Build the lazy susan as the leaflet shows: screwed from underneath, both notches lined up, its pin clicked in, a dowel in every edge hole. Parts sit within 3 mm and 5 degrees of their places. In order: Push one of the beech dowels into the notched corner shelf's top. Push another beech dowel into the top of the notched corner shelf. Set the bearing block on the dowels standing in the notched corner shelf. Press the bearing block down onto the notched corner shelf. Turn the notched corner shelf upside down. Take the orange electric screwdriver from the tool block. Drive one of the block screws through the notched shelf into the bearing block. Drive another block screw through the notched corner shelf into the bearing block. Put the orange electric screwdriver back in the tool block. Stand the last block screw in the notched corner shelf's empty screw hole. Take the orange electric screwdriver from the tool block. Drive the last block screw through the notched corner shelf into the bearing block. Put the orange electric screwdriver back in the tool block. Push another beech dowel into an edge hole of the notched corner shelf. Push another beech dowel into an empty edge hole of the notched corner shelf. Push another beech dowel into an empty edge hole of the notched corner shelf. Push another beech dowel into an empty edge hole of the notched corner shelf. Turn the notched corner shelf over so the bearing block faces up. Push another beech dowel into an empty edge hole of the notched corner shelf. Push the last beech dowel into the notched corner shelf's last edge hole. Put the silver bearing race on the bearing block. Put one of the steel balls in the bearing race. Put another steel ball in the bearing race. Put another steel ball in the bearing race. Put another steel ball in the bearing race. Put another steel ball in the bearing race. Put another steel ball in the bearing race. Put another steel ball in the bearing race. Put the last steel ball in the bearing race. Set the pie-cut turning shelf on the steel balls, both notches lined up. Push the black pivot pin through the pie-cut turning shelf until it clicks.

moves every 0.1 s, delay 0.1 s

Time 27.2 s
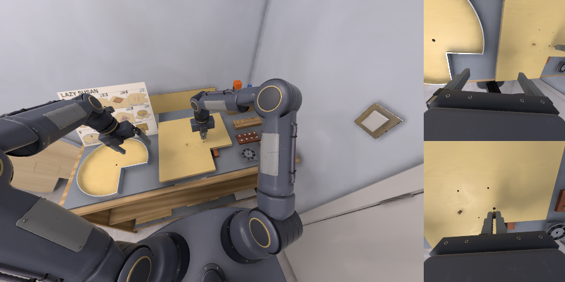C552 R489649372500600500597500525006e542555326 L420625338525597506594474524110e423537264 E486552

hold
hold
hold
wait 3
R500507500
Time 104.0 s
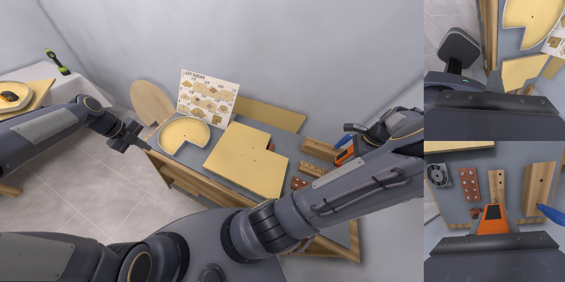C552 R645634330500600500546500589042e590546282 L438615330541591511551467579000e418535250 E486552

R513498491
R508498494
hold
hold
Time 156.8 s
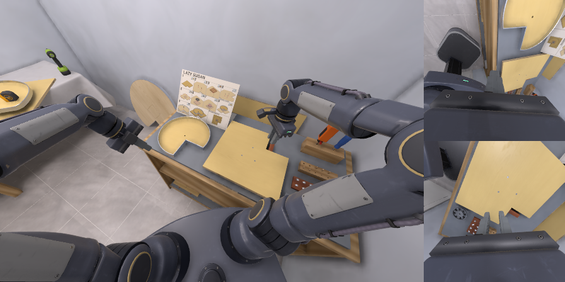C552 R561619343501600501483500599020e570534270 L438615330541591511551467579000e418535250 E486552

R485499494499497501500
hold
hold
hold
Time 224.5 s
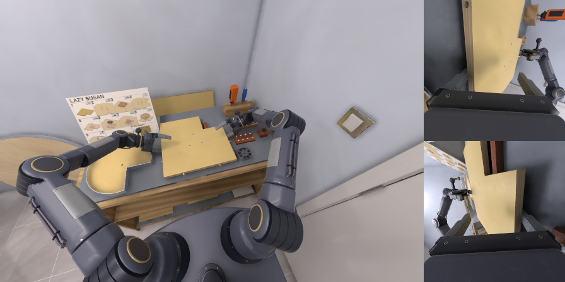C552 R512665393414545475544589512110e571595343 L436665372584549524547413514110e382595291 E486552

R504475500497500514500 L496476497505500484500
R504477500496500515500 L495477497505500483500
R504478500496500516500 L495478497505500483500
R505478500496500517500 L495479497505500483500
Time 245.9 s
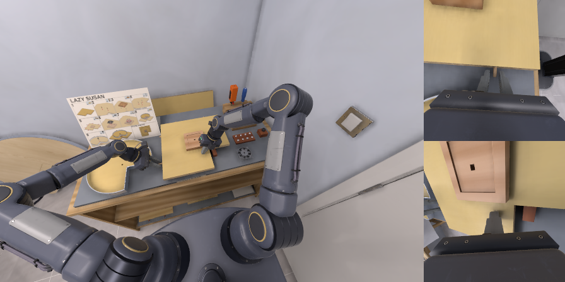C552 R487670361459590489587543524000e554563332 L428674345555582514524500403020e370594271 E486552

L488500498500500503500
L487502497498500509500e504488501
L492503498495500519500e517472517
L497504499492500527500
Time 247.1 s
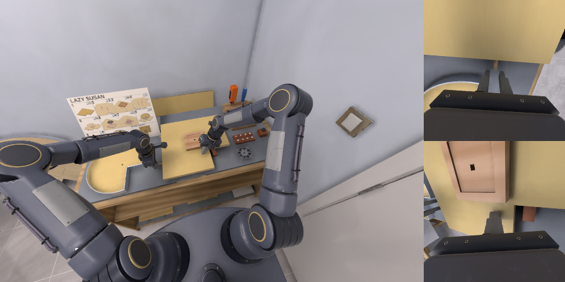C552 R487670361459590489587543524000e554563332 L422676344499600500524500403020e390572289 E486552

hold
hold
hold
hold
hold
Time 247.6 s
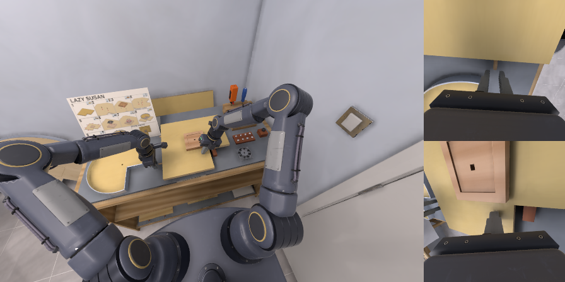C552 R487670361459590489587543524000e554563332 L422676344499600500524500403013e391572289 E486552

hold
L500500501
R501517500 L502500501
R500517500 L506500502
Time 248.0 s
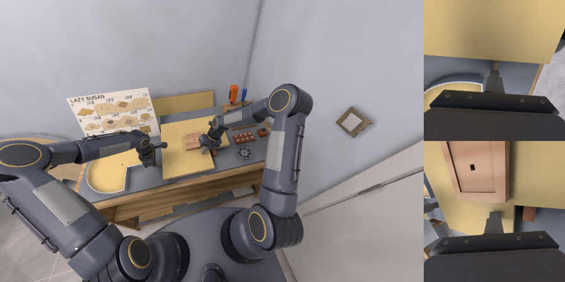C552 R487670361459590489587543524000e554563332 L422676344499600500524500403000e391572289 E486552

R499517499 L509500503
R498517499 L510500503
R497517499 L513500504500500499500
R496517499 L515500504
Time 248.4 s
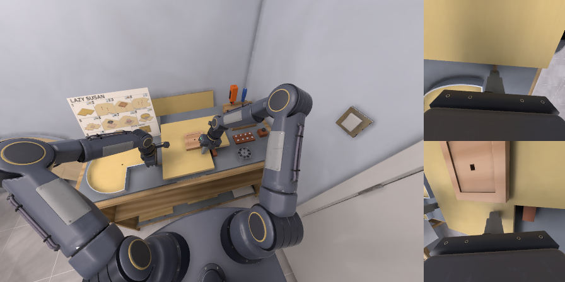C552 R487670361460591489588542524000e553562332 L425676344498600500525500403000e392572290 E486552

R495517498 L517500505
R494517498 L520500506
L520500506
R493517498
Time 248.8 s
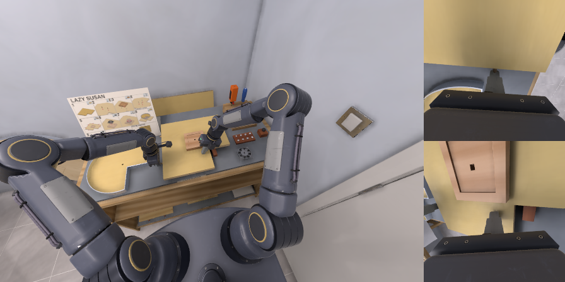C552 R487670362461591489588540524000e553562332 L427676345497600499525500403000e394572292 E486552

hold
hold
L517500505
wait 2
R497514499 L509499503e495504498
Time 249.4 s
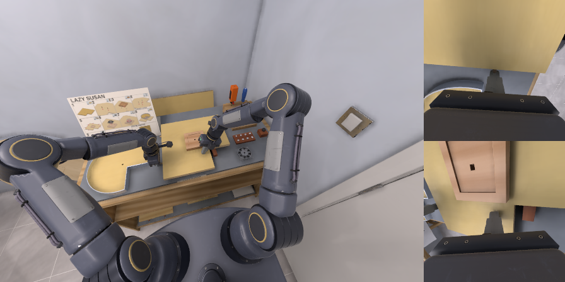C552 R487670362461592489588540524000e553562332 L427676345496600499526500403000e395572293 E486552

R500511500 L502498501501500496500
R501502500 L498493500501494496500
R502491501 L495486500502486496500
R504479503502498500500 L495477499501476495500
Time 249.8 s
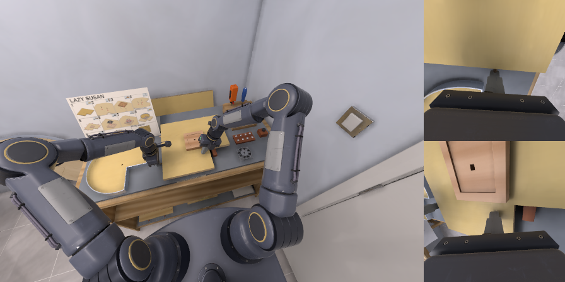C552 R487670361460591489588541524000e553562331 L427675344499600499528499404000e392572290 E486552

R507471505505494498540 L498470498500469494500
R518473516511486494540 L500467498500465494500
R528479529517477490540 L499467500499463494500
R534488536520472486540 L497469501498463493500e501486484
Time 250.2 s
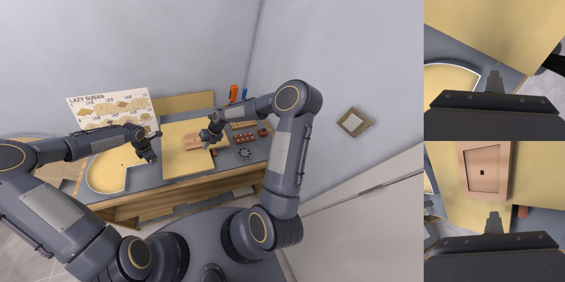C552 R491660364465593492586535537000e555556325 L425663344507600502566497425000e393564282 E486552

R536496538519470483540 L495470501497464493500e500489484
R537500539518470479534 L492471500496463493500
R536501538516471477500 L492473501495464493500
R536500537514471476500 L491474501495466492500
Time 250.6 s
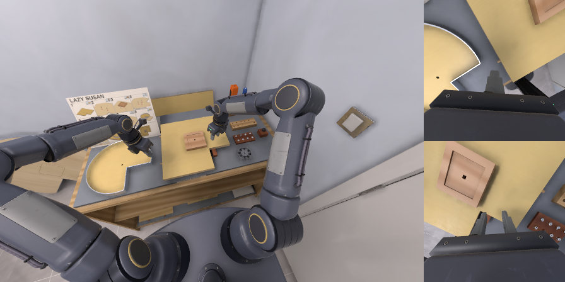C552 R506657381488599509565501576040e553555324 L423650345516599504595486471000e394558274 E486552

R537499537513471474500 L491475502495468493500
R536499536510473472500 L493481500495475495500
R535498537508474470500 L496487500497483496500
R536498537505474468500 L498493500499491498500
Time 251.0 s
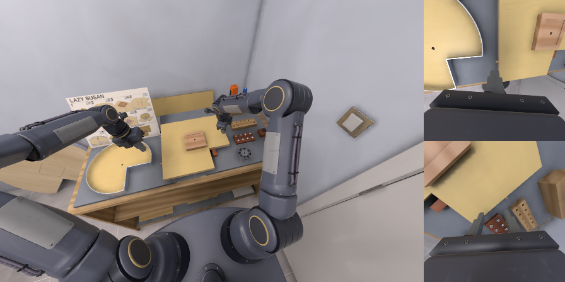C552 R521656397517594528522468592046e546556327 L419640345523597506596476517000e396554269 E486552

R536497536503475468500
R535497536500476468500
R536498537497477467500
R535508536494479468500
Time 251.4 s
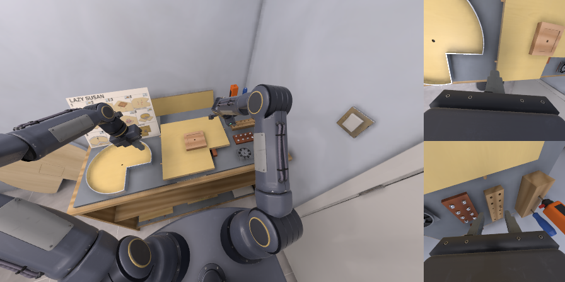C552 R536655413545578544471466589046e539562331 L419638345524597507593475525000e396553268 E486552

R532519533493481470500
R524524525494486477500
R516521515495491485500 L500500499
R508513506498495492500
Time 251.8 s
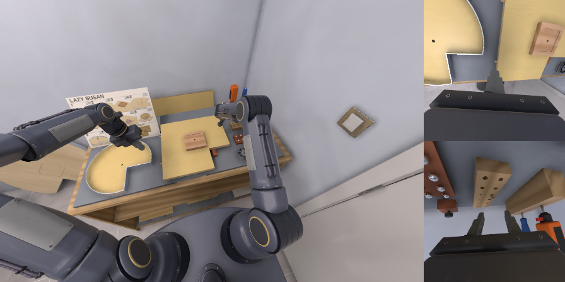C552 R549661427561560552439494579046e533576339 L419638345524597507594475525000e396553268 E486552

hold
R500501499500500500500
hold
hold
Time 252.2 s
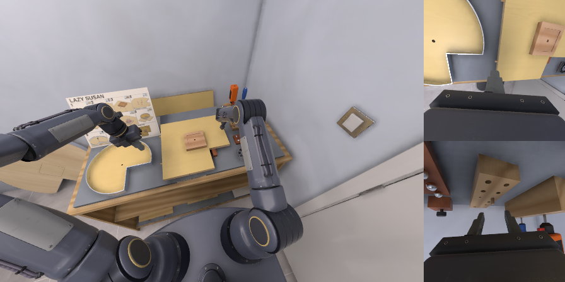C552 R551664430563557553435500576046e531580341 L419638345524597507594475525000e396553268 E486552

hold
hold
R502500499 L501500498
L501500497
hold
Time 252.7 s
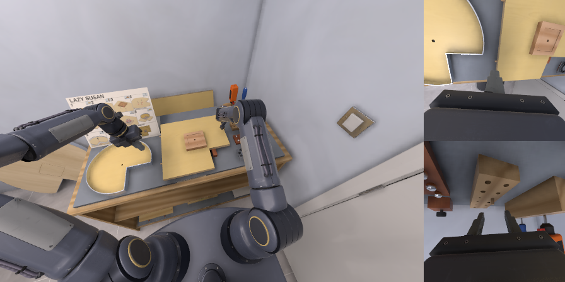C552 R551665430563557553435500576046e531580341 L419638345524597507594475525000e396553268 E486552

R501499499 L500499499
hold
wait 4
R501507499500500501478
R501515499
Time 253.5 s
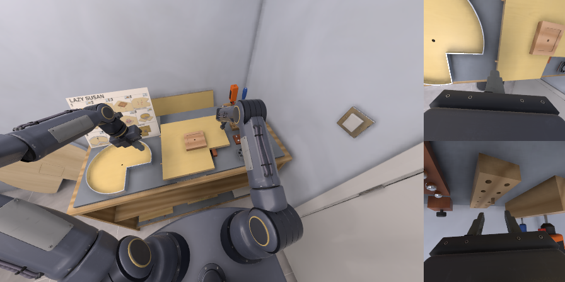C552 R551665430563557553435500576046e532580341 L419638345524597507594475525000e396553268 E486552

R501517499
R500513499
R500507499
hold
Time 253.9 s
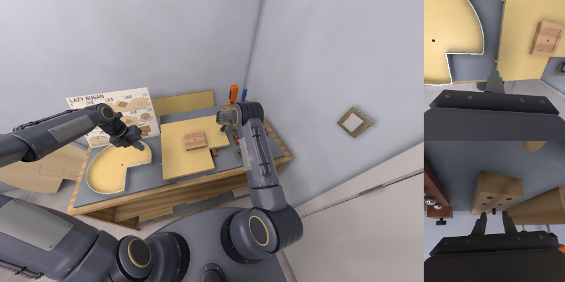C552 R551671429562557553435500576027e531584343 L419638345524597507594475525000e396553268 E486552

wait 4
R500499499500500500476
hold
hold
hold
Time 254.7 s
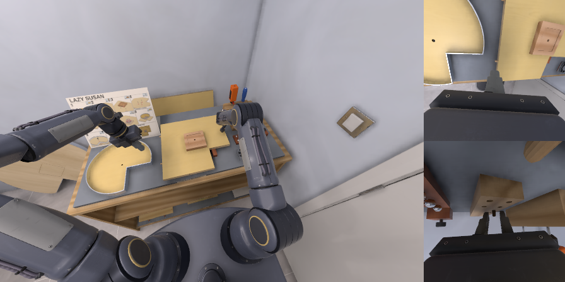C552 R551672430562557553435500576020e531585343 L419638345524597507594475525000e396553268 E486552

hold
hold
R500494499
R500484499500500501500
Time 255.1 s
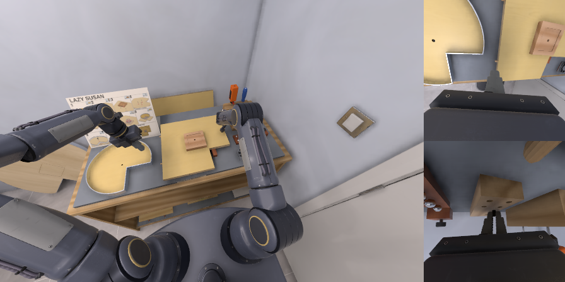C552 R551671429562557553435500576006e531585343 L419638345524597507594475525000e396553268 E486552

R496474493503502504500e507479492
R489467482507505510500
R480465471511508516500
R473467461513511521500
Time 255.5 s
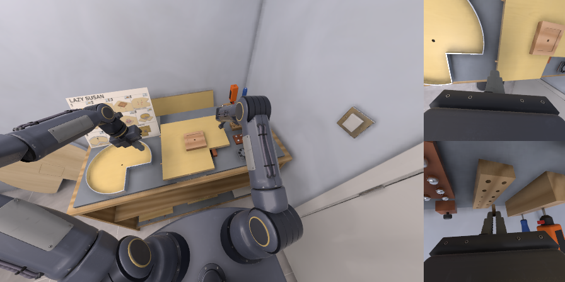C552 R548660425559560554439488579006e533575339 L419638345524597507594475525000e396553268 E486552

R467476453514514525500
R465489449514515526500
R463498447513515527500 L504503504500500499500
R462501446512516528500 L512508512500500498500
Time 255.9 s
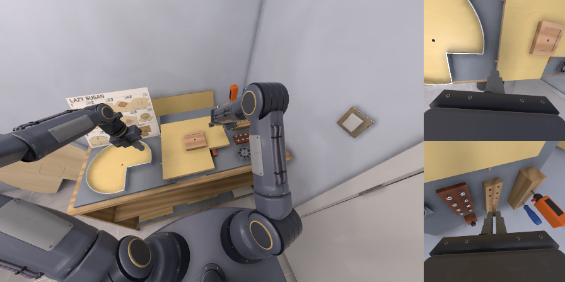C552 R534652405546567558466454582006e534557326 L419638345524597507593475525000e396553268 E486552

R461502445511517529500 L521515523501500497500
R462502445509517529500 L529521532501500496500
R462502446508517529500 L534525538501500495500
R462501446507518529500 L537526540502500495500e505532543
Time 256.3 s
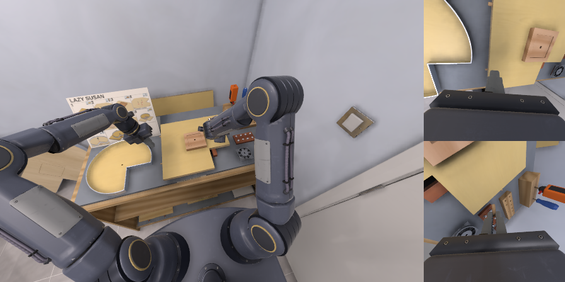C552 R517652382530575559510436576006e534547315 L428646357530595507592470525000e396559279 E486552

R462501446505518528500 L537527540502500495500
R462501446503518528500e499491485 L536527541502499495500
R461501444502519529500 L535528539502499495500
R462501445501518529500 L530529533502500495500
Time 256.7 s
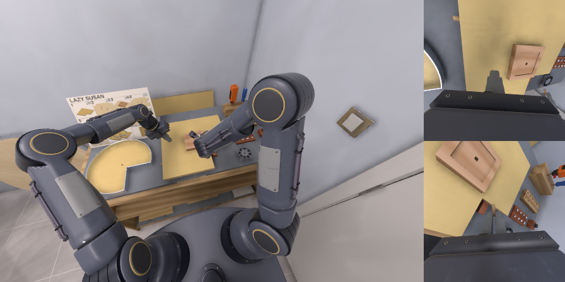C552 R501653359513579559554444563006e533542306 L444658374537593509589462525000e400573297 E486552

R461501445500519529500 L522527524502500496500
R462503446499519528500 L512522514
R464509448497518525500 L506516506
R468518454496517523500 L502512502
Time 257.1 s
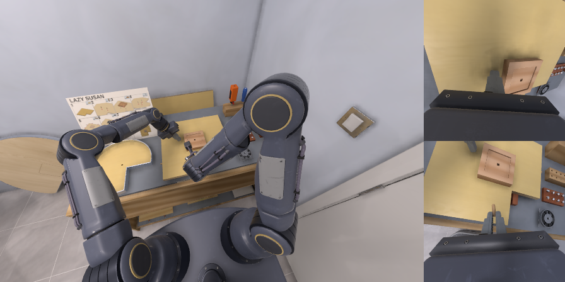C552 R484654336496581558587474543006e528539300 L451669384541591510588458524000e405585308 E486552

R473522462497514519500 L500510500
R481521473497510514500 L500514499
R490514485498506509500 L500516499
R496507494
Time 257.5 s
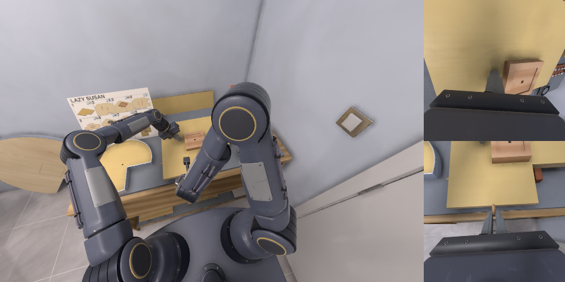C552 R474663322486582556596498526006e514543300 L452670385541590511587457523000e406587310 E486552

hold
R500499501
hold
hold
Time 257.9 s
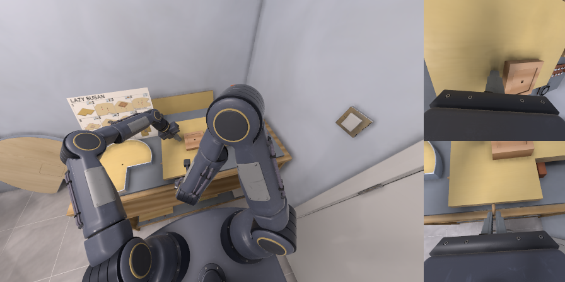C552 R473663321485582556597500525006e512544300 L452670385542590511587457523000e405587310 E486552

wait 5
R500500503
hold
hold
hold
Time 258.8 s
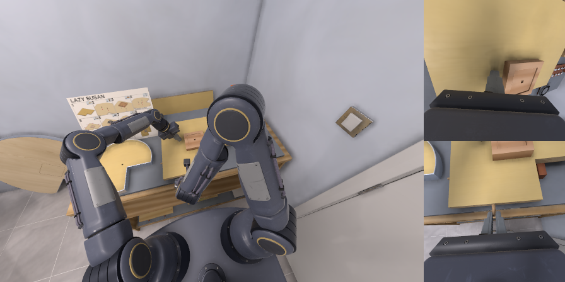C552 R473663322485582556597500525006e512544300 L452670385542590511587457524000e405587310 E486552

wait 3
R500509503
R500518505499501500500
R500522505
R500519504
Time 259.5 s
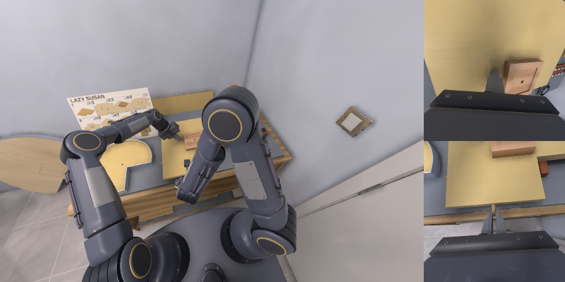C552 R473667323485582556597500525006e509547303 L451670385541590511587457524000e405587310 E486552

R500516506
R499511509
R498505509
R499502509
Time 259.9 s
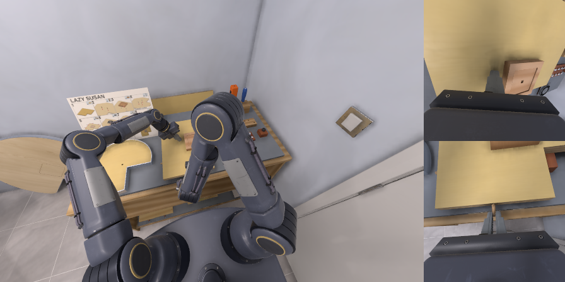C552 R473674325486582555597500525006e504552307 L452670385542590511587457524000e406587310 E486552

hold
R499499509
hold
hold
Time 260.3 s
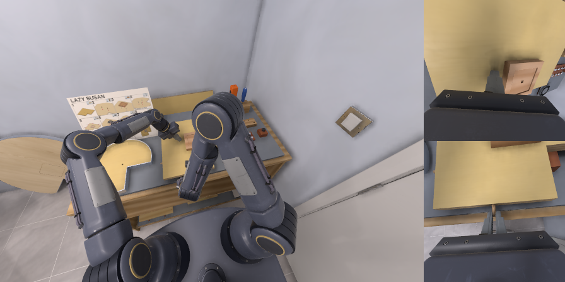C552 R473675326486583554597500525006e504553308 L451670385542590512587457523000e406587310 E486552

hold
R500499505
R501499501502501500500
R501499500498500499500
R501499498492500498500
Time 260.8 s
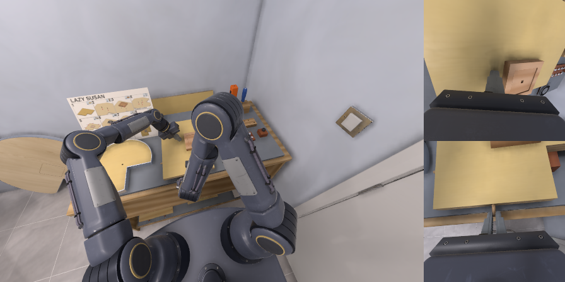C552 R473675325486583555597500525006e504553308 L452670385542590511587457524000e406587310 E486552

R502500497489500497500
R501500497489500497500 L500517500
R500500499493500498500
hold
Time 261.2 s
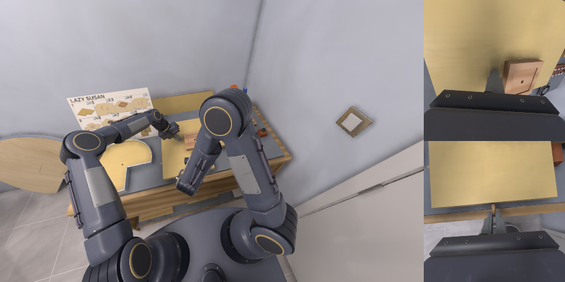C552 R473674324489589543597499525006e509550309 L451670385542590511587457524000e405587310 E486552

R501500500499500500500
R501500500
hold
hold
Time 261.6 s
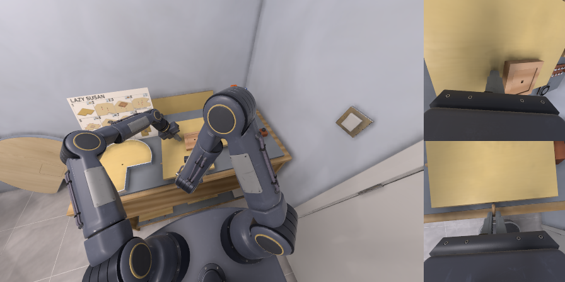C552 R473674324490591541597500525006e510550309 L451670385542590511587457524000e405587310 E486552

hold
hold
hold
hold
hold
R501501501
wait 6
R499500502
R498500504501500501500
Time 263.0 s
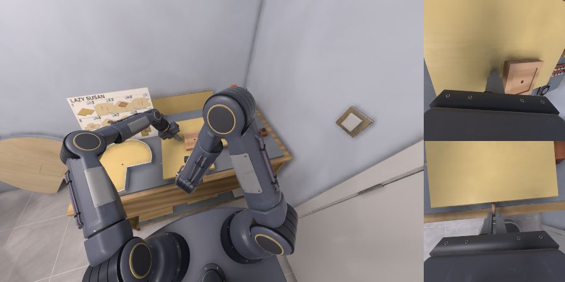C552 R473674324490591541597500525006e510550309 L451670385542590511587457524000e405587310 E486552

R499500506
R499500506
R499500507
R498500507
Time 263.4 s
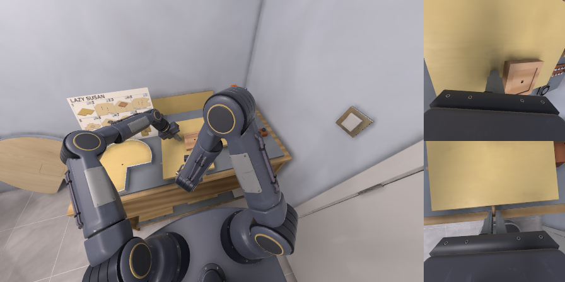C552 R472674326489590542597500525006e510550310 L451670385541590511587457524000e405587310 E486552

hold
hold
hold
hold
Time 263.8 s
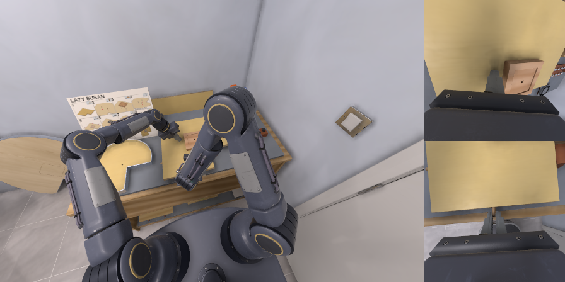C552 R472675327489591541597500525006e510551310 L451670385541590511587457524000e405587310 E486552

hold
R500500501500500500500
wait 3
R500500501
hold
R500500501500500500514
hold
hold
R500500501
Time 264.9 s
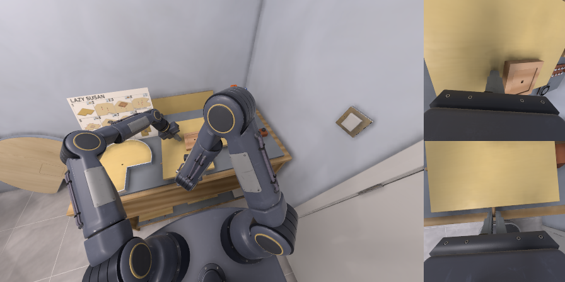C552 R472675326490591541597500525006e510551310 L451670385541590511587457524000e405587310 E486552

hold
hold
hold
hold
R501500499497500500500
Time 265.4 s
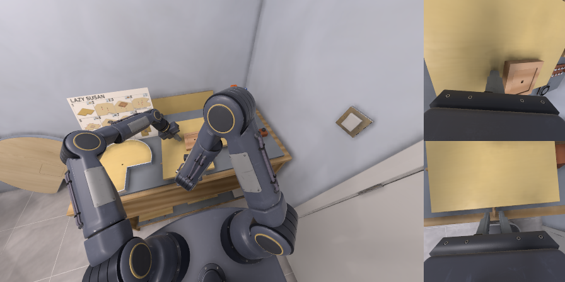C552 R472675327490590541597500525020e510551310 L452670385542590511587457524000e406587310 E486552

R503501495492500498500
R503502492484500496500e521504520
R503504491477500494500e533514536
R502503493475500494500
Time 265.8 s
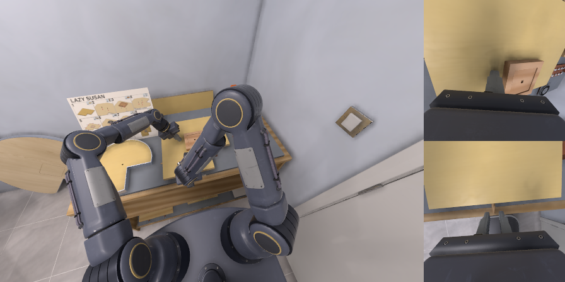C552 R473675324494596526597500525020e515551314 L452670385542590511587457524000e406587310 E486552

R502502494479499495500
R501501496486499497500
R501501498
R501501499498500500480
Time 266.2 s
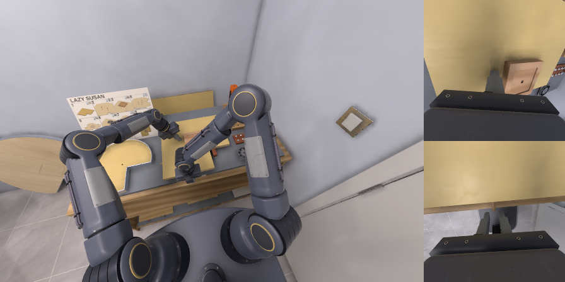C552 R473676322500600500597500525020e525559327 L451670385541590511587457524000e405587310 E486552

R500500500
hold
hold
hold
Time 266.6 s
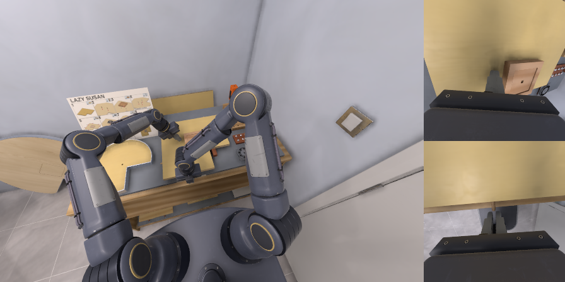C552 R473676321500600500597500525000e526559328 L451670385541590511587457524000e405587310 E486552

hold
R500501503 L501517499
R499501507
R498500510 L501518498
